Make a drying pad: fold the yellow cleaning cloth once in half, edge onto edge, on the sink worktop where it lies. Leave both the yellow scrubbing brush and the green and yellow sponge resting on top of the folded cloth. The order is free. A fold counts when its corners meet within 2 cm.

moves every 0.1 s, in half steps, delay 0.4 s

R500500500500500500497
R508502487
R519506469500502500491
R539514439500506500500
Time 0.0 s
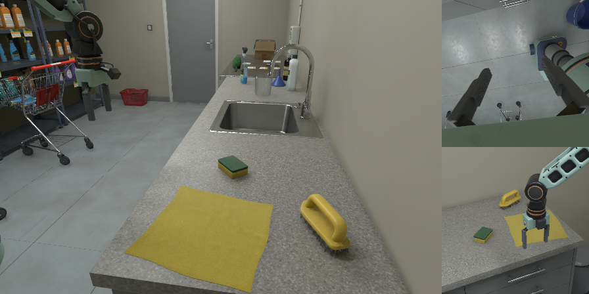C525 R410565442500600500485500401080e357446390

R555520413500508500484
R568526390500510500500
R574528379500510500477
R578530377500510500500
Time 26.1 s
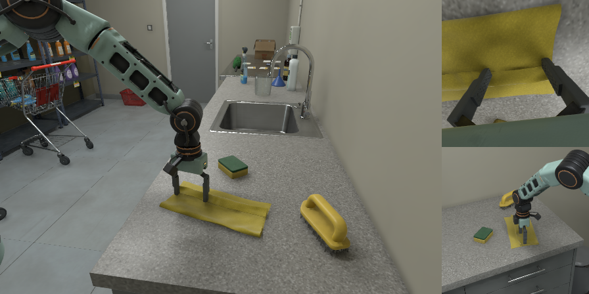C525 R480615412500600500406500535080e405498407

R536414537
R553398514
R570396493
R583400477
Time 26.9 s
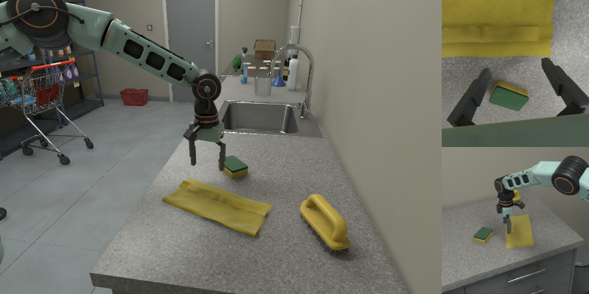C525 R495593423500600500406500535080e407502406

hold
hold
hold
hold
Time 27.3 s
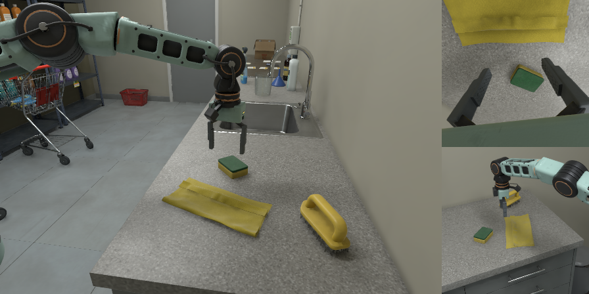C525 R506581420500600500406500535080e414512398

R496516486500502500500
R491534469500506500493
R483562444500512500500
R476580425500516500488
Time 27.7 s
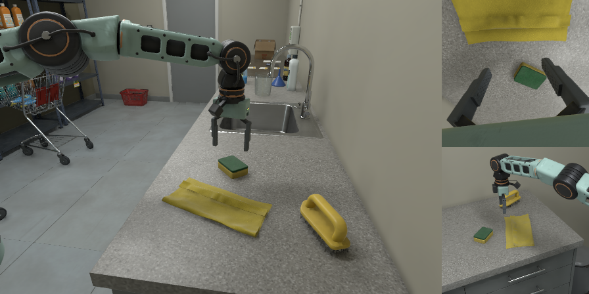C525 R506581419500600500406500535080e415513398

R472594413500518500500
R472596413500518500500e499490494
R479588430500516500500
R484574452500512500500
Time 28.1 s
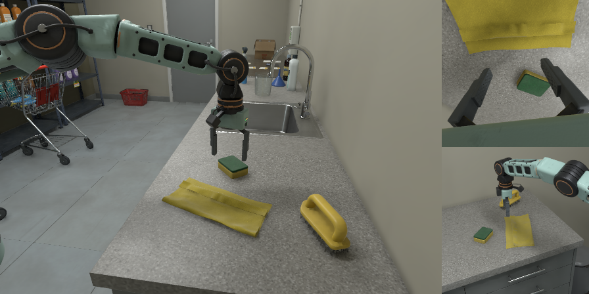C525 R504590411500600500409500540068e413508398

R492560473
R498552486500502500503
R502546498
R503540504
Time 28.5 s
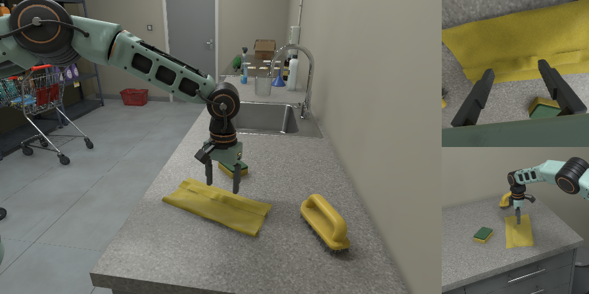C525 R500606399500600500413500549068e414508396

R503528506
R503512508500500498495
R505504509
R506500511500500500492
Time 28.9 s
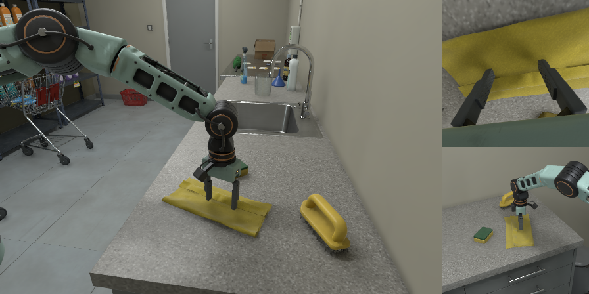C525 R500615397500600500413499550071e415513396

R506500513
R508500513
R508490515500500500503
R509484517
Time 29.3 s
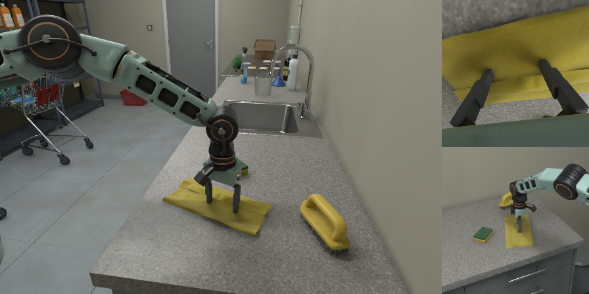C525 R501616399500600500413500550064e416515396

R511476519
R511476521
R514476524
R514482528
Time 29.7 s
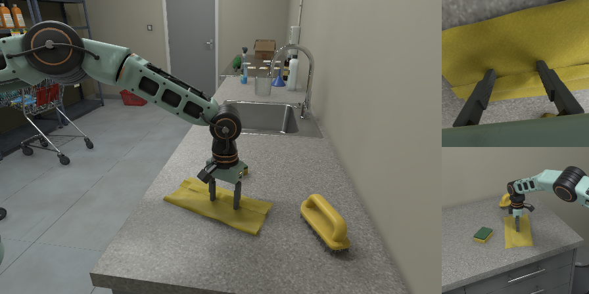C525 R503615401500600500413500550063e416517396

R519492533
R522504535
R522518537
R522522537
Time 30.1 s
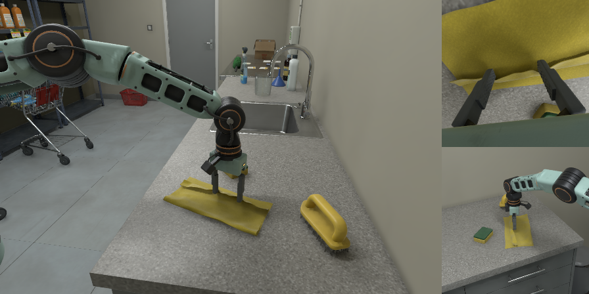C525 R505611406500600500413500550066e417519397

R520510537
R517492530e514606457
R509486517e508582460
R501490506e504548475
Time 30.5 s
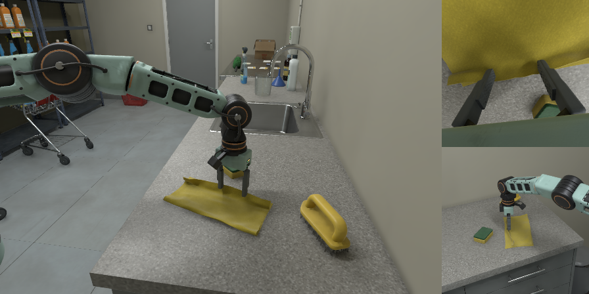C525 R509613412500600500413500550066e419531395

hold
R498500502500500500500
hold
R500498500
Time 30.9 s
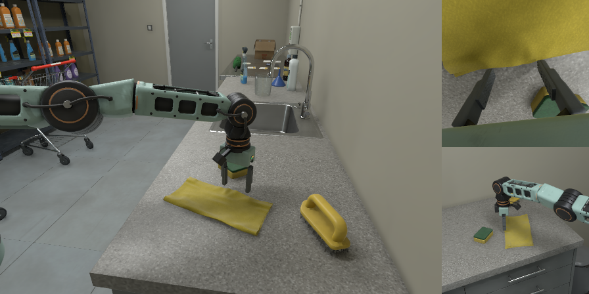C525 R511612415500600500413500550066e421546389

R500498502500500500503
R498490500e495456523
R492480499
R483468497
R478464499500498500504
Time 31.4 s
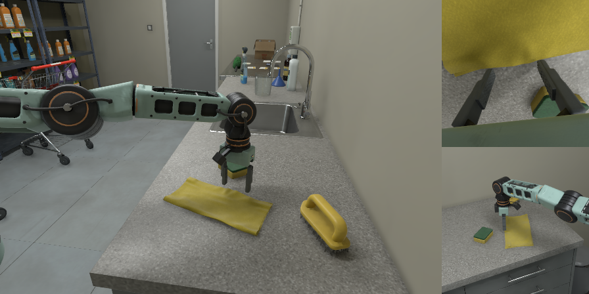C525 R511612416500600500414500550066e421546389

R475450508498488498500
R472434527497472494500
R474428553495450491500
R481434576490430487505
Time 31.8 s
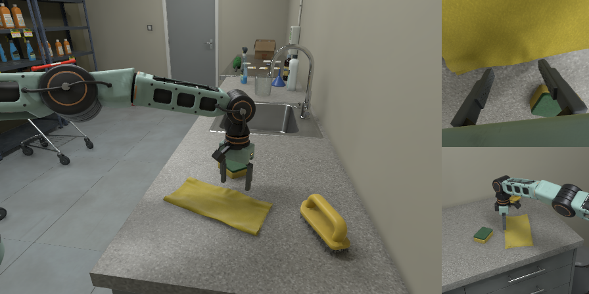C525 R509609416500600500413500550072e418530397

R492446590488416486500
R497450600487410484500
R497450598489414483500
R496452594492420485500
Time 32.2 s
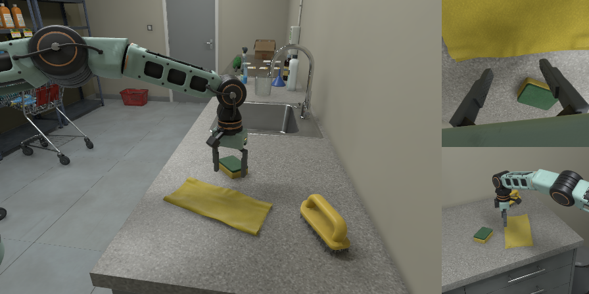C525 R505598421504600499405504532076e412515405

R498462577492434487500
R499472557495452491500
R497484533497472494500
hold
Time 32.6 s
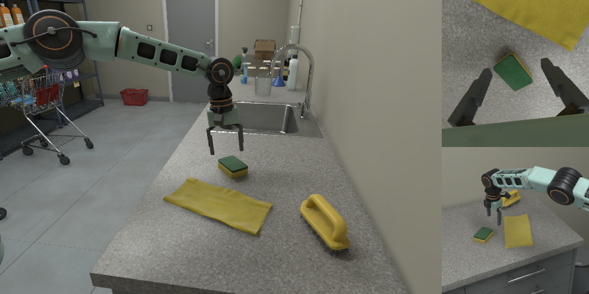C525 R504590438515599496403514480078e407510413

hold
hold
R506520499500498500500
R512544498500496500500
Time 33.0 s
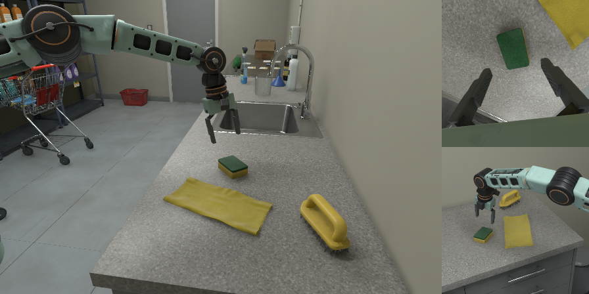C525 R504585448521598498414518453078e405509415

R516568498500492500500
R518578499500492500500
R516572500502494500500
R516566500
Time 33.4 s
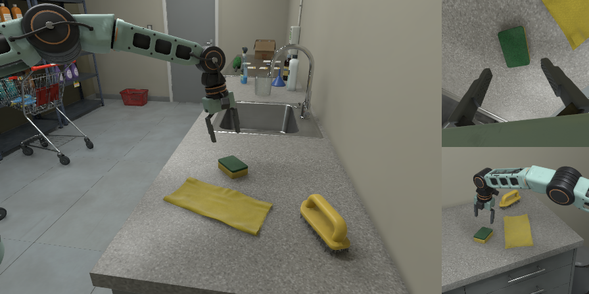C525 R505588448521598499414518452078e406511415

R514558498
R510556500
R510550500
R508546499
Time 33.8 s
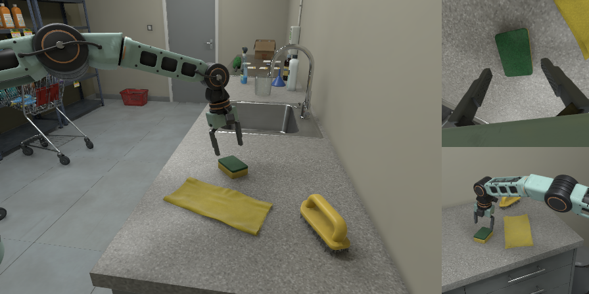C525 R508601447521598500416518449078e409522413

R506528499
R502514500
hold
hold
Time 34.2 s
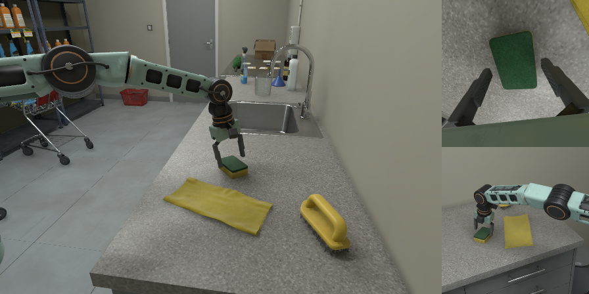C525 R509609447521598500416518449078e412533411

hold
R500500500500500500478
R500500500500500500466
R500502500
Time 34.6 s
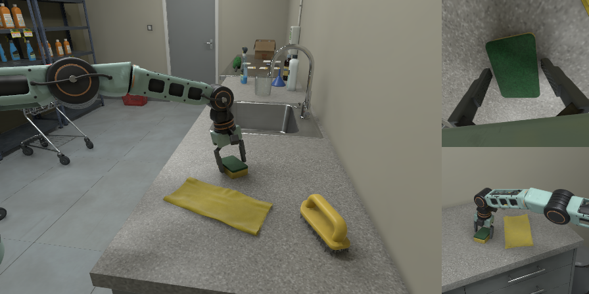C525 R510612447521598500416518449078e412535410

hold
R500502500
hold
hold
R500500500
